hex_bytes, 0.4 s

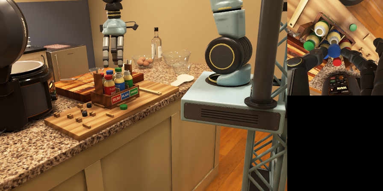R -131 238 1143, -1 100 -2, -8 -2 -100, 28, tips 0 -29 176, 30 95 176, 0 22 178, -30 95 176. Camera 470, -2 34 94, 100 5 0

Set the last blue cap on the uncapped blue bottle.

8097F092B800800800E9E800800800800800800800800800800800800
